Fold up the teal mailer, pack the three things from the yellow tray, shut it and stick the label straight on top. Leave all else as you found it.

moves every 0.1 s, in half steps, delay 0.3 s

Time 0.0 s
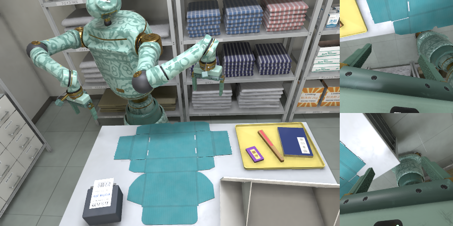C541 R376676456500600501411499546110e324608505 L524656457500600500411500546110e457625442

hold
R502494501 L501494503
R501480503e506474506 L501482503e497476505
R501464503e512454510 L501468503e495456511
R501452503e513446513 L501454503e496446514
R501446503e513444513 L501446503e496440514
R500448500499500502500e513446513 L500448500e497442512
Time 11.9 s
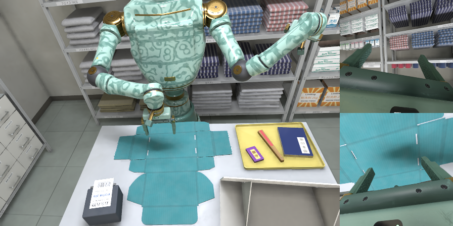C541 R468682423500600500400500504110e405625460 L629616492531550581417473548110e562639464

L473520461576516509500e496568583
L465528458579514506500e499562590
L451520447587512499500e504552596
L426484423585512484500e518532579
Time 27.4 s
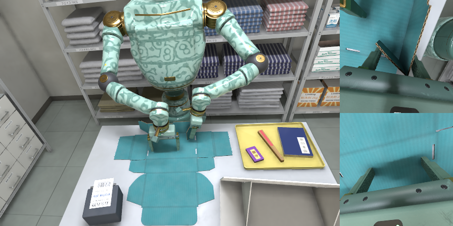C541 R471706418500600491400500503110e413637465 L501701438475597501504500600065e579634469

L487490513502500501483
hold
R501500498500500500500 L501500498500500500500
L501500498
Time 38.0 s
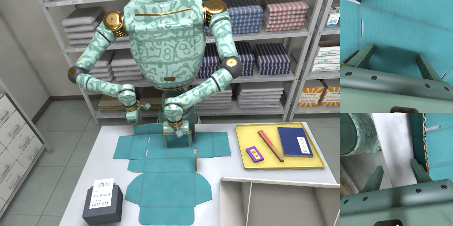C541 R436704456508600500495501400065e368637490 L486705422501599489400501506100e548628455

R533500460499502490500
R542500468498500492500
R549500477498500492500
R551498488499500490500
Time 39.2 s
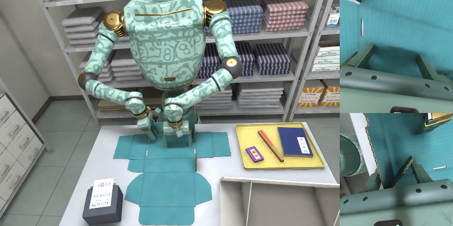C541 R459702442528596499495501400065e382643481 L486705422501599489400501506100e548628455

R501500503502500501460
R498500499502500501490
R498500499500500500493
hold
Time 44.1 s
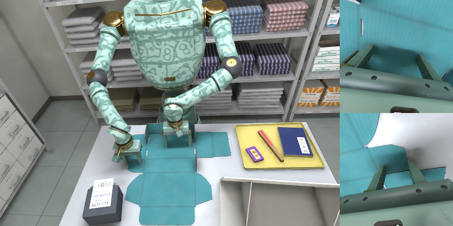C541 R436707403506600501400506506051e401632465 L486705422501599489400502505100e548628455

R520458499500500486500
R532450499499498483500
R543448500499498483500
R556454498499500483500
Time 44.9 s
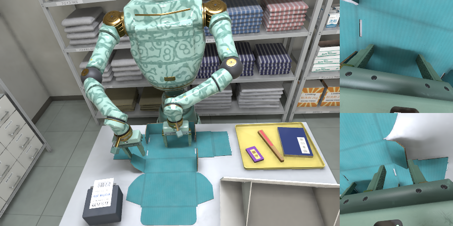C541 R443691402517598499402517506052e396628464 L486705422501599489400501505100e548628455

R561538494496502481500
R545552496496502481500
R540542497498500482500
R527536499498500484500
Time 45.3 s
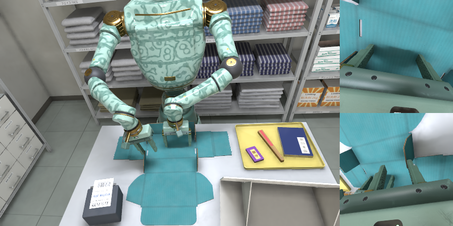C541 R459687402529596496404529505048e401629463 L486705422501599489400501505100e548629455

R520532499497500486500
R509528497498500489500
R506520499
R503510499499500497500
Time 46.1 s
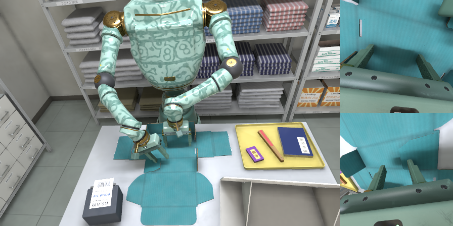C541 R468701401545589493411545505050e408637466 L486705422501599489400501505100e548628455

R470432495497500527500
R452446486496500536500
R434468476495502540468
R431490474497502538500
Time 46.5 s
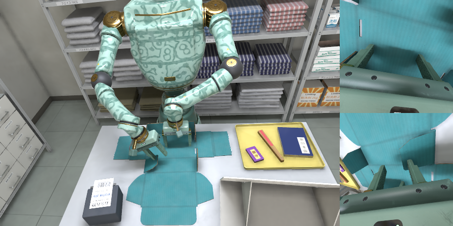C541 R466694401541591492409542505050e404634465 L486705422501599489400501505100e548628455

R435504475497502534500
R449508479497500527500
R465506484497500519500
R481504492500500512500
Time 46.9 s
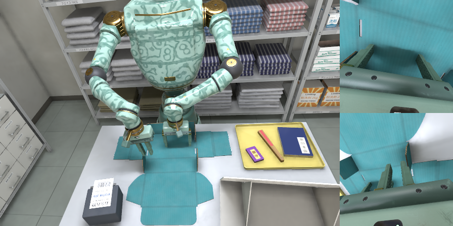C541 R454686397515598489401516505018e402626461 L486705422501599489400501505100e548628455

hold
R499500497
hold
hold
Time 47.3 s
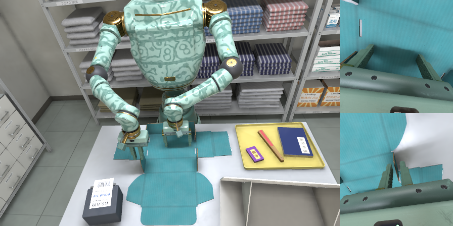C541 R445687394500599487400501505018e404624460 L486705422501599489400501505100e548628455

R507504497
R512508496
R508520498498498499500
R503530499498498499495
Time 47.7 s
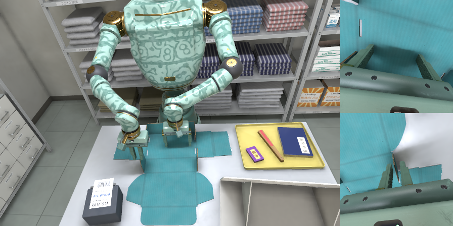C541 R445687394500599487400500505018e405624460 L486705422501599489400501505100e548628455

R500538500500498500500
R501538498500498500496
R501524498
R500510500500500500497
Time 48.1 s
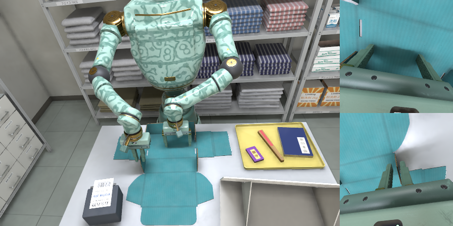C541 R447691393500599487400501504013e407626460 L486705422501599489400501505100e548628455

hold
R498502499500500500497
hold
R498500499
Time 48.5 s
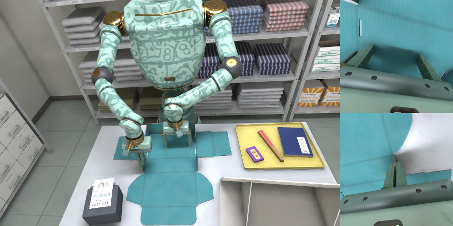C541 R447696393500599487400501503003e409628461 L486705422501599489400501505100e548628455

R499496504500500500505
R499492509e484492499
R500484522504500501500
R501476532512500500500
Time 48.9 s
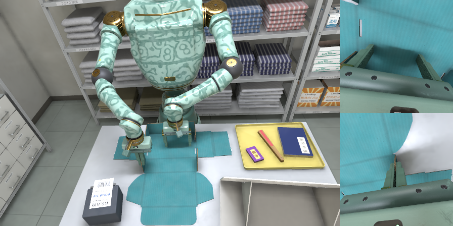C541 R447696393501599487400501503002e409628461 L486705422501599489400501505100e548628455

R503478540519498500500
R506482547522496500500
R506490554527498499500
R506500557530498498500
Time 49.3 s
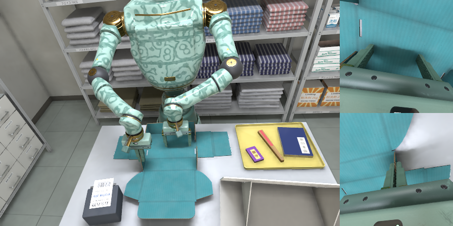C541 R447693397500599489400501505003e404627461 L486705422501599490400501506100e548628455

R506510557528498497500
R506520557524498499500
R507530555517496499500
R505540551
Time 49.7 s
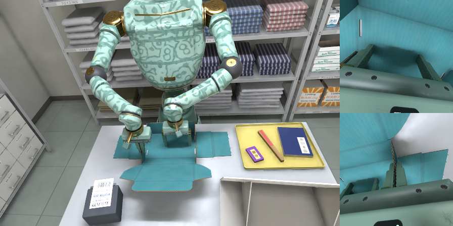C541 R448691407501600505400501505003e403626461 L486705422501599490400501507100e548628455

R503546543503498499505
R504548531497498501500
R504538517492498502500
R502526504487498501500
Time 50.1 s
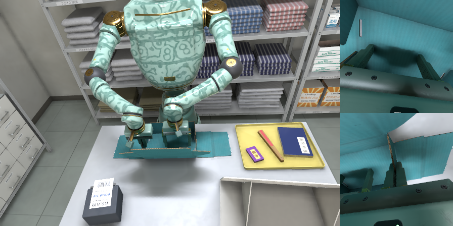C541 R448695418501599515400501504003e400628463 L486705422501599489400501507100e548628455

R502522501483498501500
R501520498481498500500
R503516499488498500500
hold
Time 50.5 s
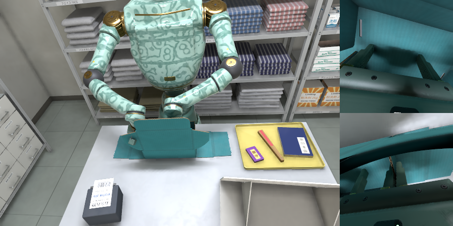C541 R449701422501600508400501504003e396632466 L486705422501599489400501506100e548628455

R502508497500500500505
hold
hold
hold
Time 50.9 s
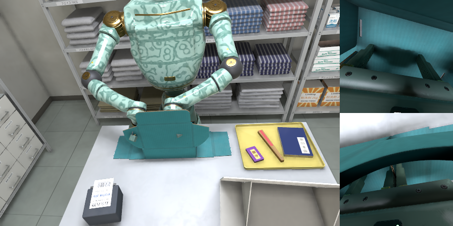C541 R449703423501600498400501504003e393634469 L486705422501599489400501506100e548628455

hold
R501504498506498499490 L503488499500500500460
R501502498507498500500 L501458498500500500460
R500502500507500500500 L498416496500500500460
R499500502507500500500 L503394499501500503460
R501502503506500499500 L533400497500502514460
R501502503503500499500 L568418494500504526460
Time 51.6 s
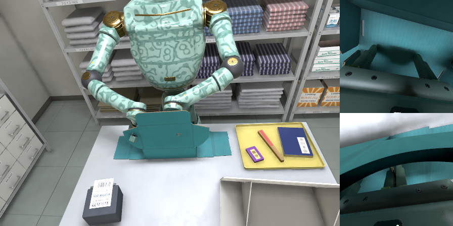C541 R449702422501600501400501503002e393634468 L486701422501599489400501506072e549626454

L598452492500504533469
L614480493500504536500
R499504502501500496500 L621494493498506537500
R497504501499500490500 L622496491499506535500
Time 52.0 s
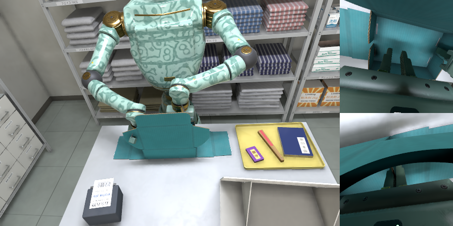C541 R448702423501600504400501503002e394633467 L493681421490599489401491508021e564616454

R497502501501500484500 L624498490499504535500
R497502501500500481500 L621506490499504535500
R497502501501502484500 L615528489497504534500
R497502501500502488500 L608548484498504532500
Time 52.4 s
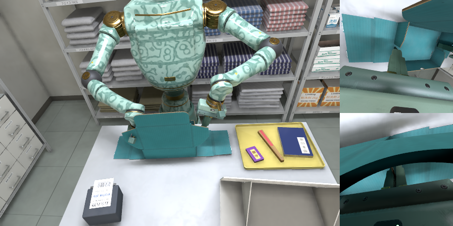C541 R448702423504600504400504503002e392634468 L518678420464593489407465512000e593618472

R497502501 L597568482497504522500
L579574485497502512500
L526558493
L470540502500502500500
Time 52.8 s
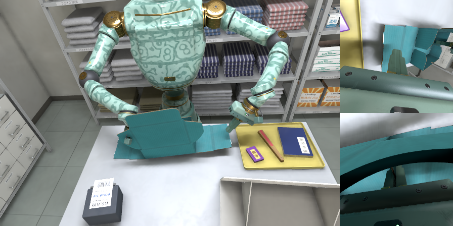C541 R448702423516599504401515503002e388635471 L543684418441580490420442514000e604621487

L443530503e482514484
L445520505
R502504501500500507500 L457492503496500499500
R503504499499500516500 L469464504493500500540
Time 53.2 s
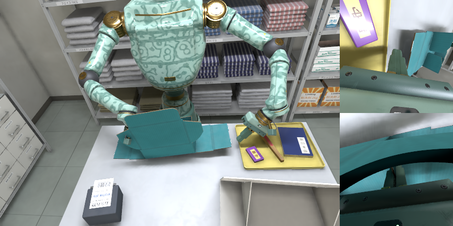C541 R448701423516599504401516503002e388635471 L550697416436576490424437516000e601628486

R504504501500500519500 L470446502490500501540
R504504501501500517500 L463440502490500501540
R504504501501500510500 L462448499492500497525
R500504500501498506500 L466460497494500494500
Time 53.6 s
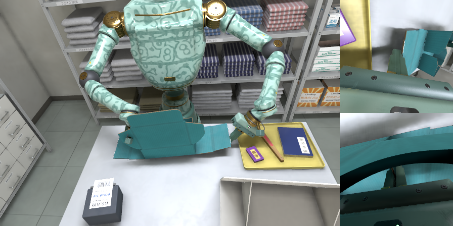C541 R448702423510599504401510504002e390634470 L541696416436576488423438518000e600628486

R500504500 L463470498497498491500
L458476499496496488500
L444478502494496487500
L433478504495496485500
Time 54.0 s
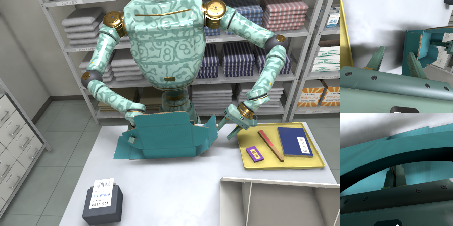C541 R448702423502600504400502504002e394633468 L533685416438577483422442521055e602623485

R500504500500500500500 L433486504495496482500
L440494504494496484500
L446502506495496490500
L449510505497498493500
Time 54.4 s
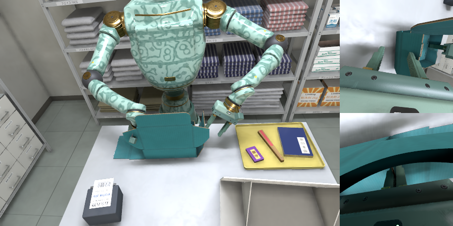C541 R449702423501600504400501503002e394633467 L522680416447582478415451521055e599621480

L452522504494498494500
L455532504490496493500
L465538503491496492500
L475538503492496487500
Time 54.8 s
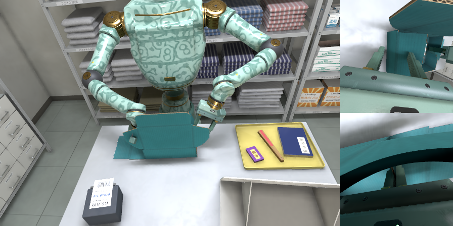C541 R449702423501600504400501503002e394633467 L510680417456586474411460520055e592622473

L485542505488492478500
L492544505485486471500
L499542504485484469500
L504540505485486471500
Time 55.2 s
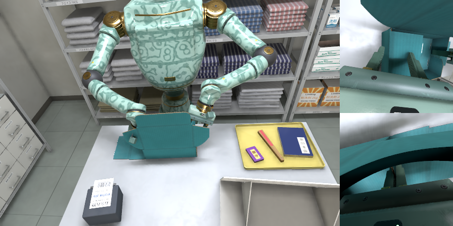C541 R449702422501600504400501504002e394633467 L502687417463586466407468520055e585628470

L509540504487486472500e459522493
L514540504489486476485e466520494
L515528503494492484500
L516516501
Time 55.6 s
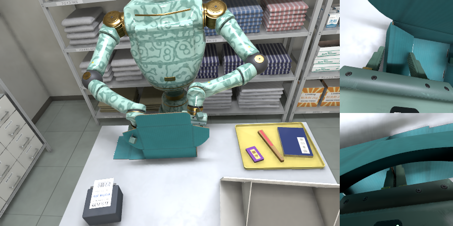C541 R449702422501600504400501503002e394633467 L501695418485587453401490513055e576634467

L513506499
L510504499500500500467
L507502500
L510502499
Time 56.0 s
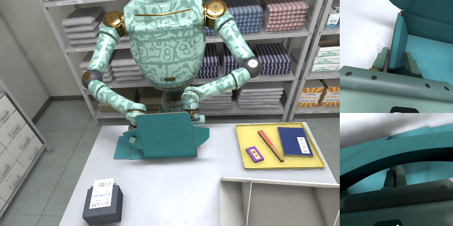C541 R449702423501600504400501503002e394633467 L504701418498586448400502506040e572637467

L507500500
L504500501
L502500501
hold
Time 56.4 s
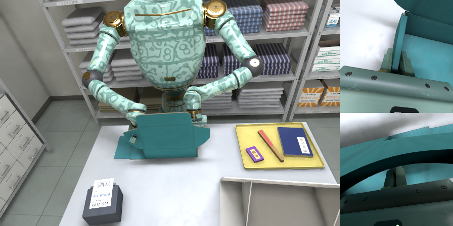C541 R449702423501600504400501503002e394633467 L506701418497585448400500506015e574637468

L502500501502502501497
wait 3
L502506501
L504512501
L506518502
L506524502
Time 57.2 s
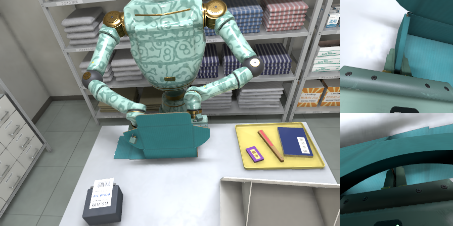C541 R449702423501600504400501503002e394633467 L506701418498585448400502506009e574637468

L506528502500500500504
L506530502
L504526501500502500500
L504526501
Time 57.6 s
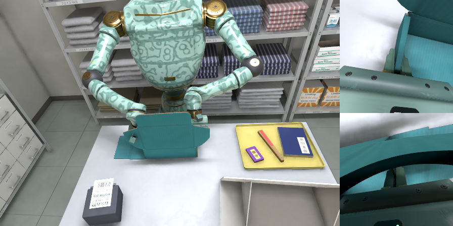C541 R449702423501600504400501503002e395633467 L506702418498585448400501506010e574637468

hold
hold
R498502499502502501528 L502512501
R498500499 L497502501498502499490
R500486500498500499500 L497500501
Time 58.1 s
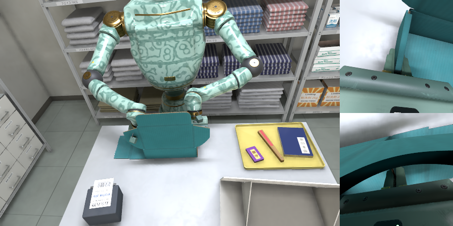C541 R449702423501600504400501503002e394633467 L506703418498586449400501506010e573638468

R499468502493500500500
R498452503488502500500
R499440504486502500500
R498434506486500500500
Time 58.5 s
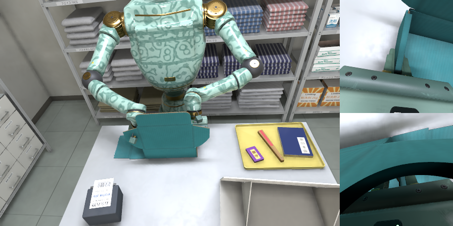C541 R449701423501600504400501503030e394633467 L506703418498586449400502506009e573638468

R496438507487500498470 L502500501
R480462509491500485500 L513500502
R462486507495496471500 L527500503499500502500
R452496507497494465500 L543498504499500504500
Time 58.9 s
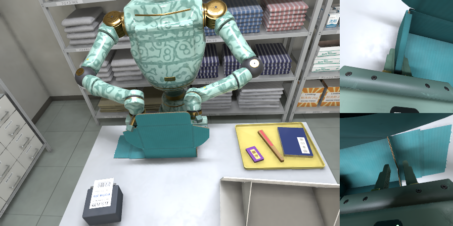C541 R448689424501600493400501504030e387627468 L506703418498586449400502507009e573638468

R452498507495494463500 L556498505499498509500e557480525
R454500508495494463500 L562498507498498513500e563476531
R456502509497494465500 L562498507498498513500
R454508508495494463500 L558498507500498512500
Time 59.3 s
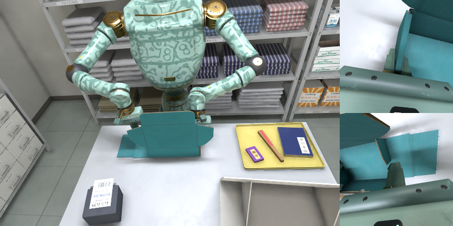C541 R441683425519598488402519502000e374627477 L512703419497586449400500506009e579636470

R455514507494494465500 L550498504500498512500
R461520505494494465500 L538498503501498510500
R467530503496494466500 L528498504500500507500
R490554501497496479500 L515500503
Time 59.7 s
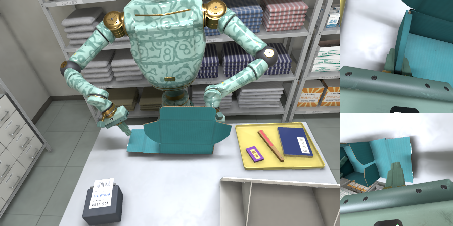C541 R431684426546588486411546496000e362629491 L525703421490585449401491505009e592632478

R516572501
R549560498
R569534497 L500498500500498500500
R558496499494500501500 L499500502500500493500
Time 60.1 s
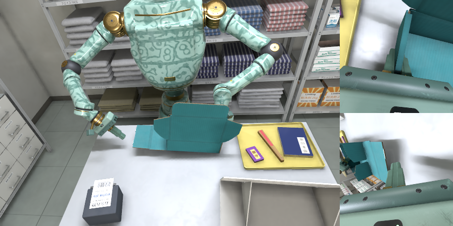C541 R425691427564575486424564492000e359634499 L531702421485585449401486505009e597629483

R536462500490500501540 L497500501499500483500
R529444500490500501540 L494500501499500480500
R536442500493500500540 L494502501498500482500
R537450498493500503515 L497502501499500487500
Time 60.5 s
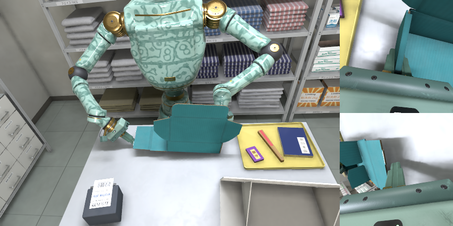C541 R437699426565575485424564491000e365640496 L531703421488585449401488504009e597629482

R534460496495502508500
R535470494495504511500
R542476494495504511500
R555478495496504514500
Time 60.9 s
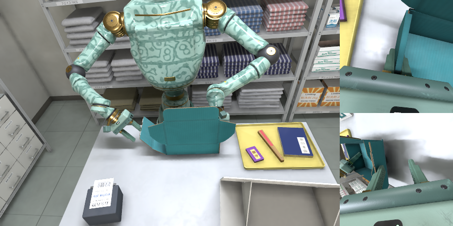C541 R443687426564575480423562487055e364637494 L530703421498586449400501505009e593631479

R567478496496504517500
R564486497495504518500 L499504502
R558494499496506517500 L499506502
R553502499495504511500 L499508502
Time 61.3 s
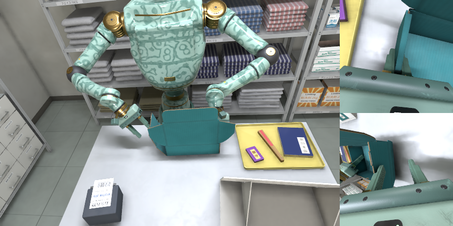C541 R453682425556579476417554487055e369636488 L531703421500586449400502504009e592631478

R550508497496502507500 L500512500
R547520497494502506500
R544530498493502507500
R536536500491504511500
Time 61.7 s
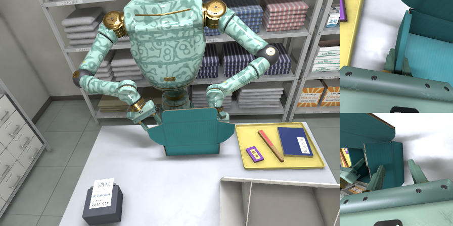C541 R466680424545584471411544488055e379637479 L530703421499586449400502505009e592631478

R526538500491506513500
R518540502490508522500
R509542501490512530500
R501542503489514531500
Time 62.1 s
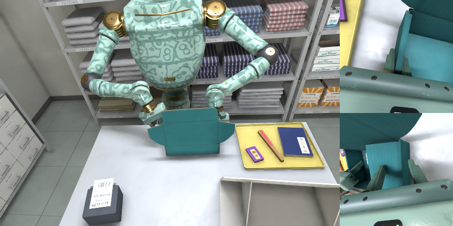C541 R475686424539585465408537488055e389642476 L531703421499586449400502504009e592631478

R496540502488516530500
R491540503489514528500
R486538503491512525485
R486528503495508516500
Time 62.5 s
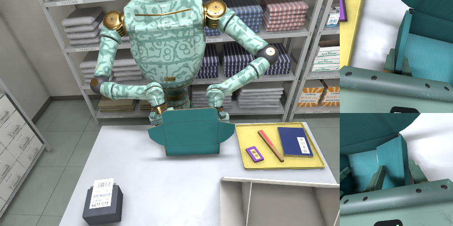C541 R477694424519588456402518494055e399646474 L531703421499586449400502504009e592631478

R487514501e500498500
R488506500
R491502499500500500466
R491502499
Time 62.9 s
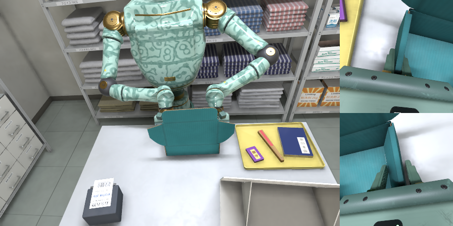C541 R475702425500586449400501502041e406650476 L531703421499586449400502504009e592631478

R488502497
R489502498 L504512501
R492500497
hold
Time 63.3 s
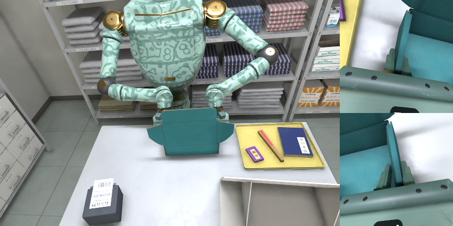C541 R474702426501586449400503503020e404649476 L530703421499586449400501505009e592631478

hold
R494506498
R494512498
R494518498
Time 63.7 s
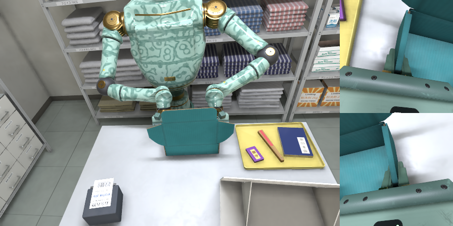C541 R473702425499586448400501503009e404649476 L530703421499586449400501504009e592631478

R494524498
R494528498
R494528498
R494526498
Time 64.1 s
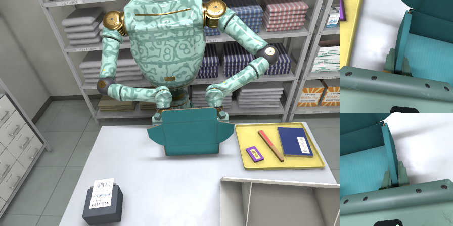C541 R473702425499586448400501503010e404649476 L530703421499586449400501504009e592631478

R494526498
hold
hold
R496514499500500500525 L503506499497500501525
R498500499502498501500 L502494501500500500500
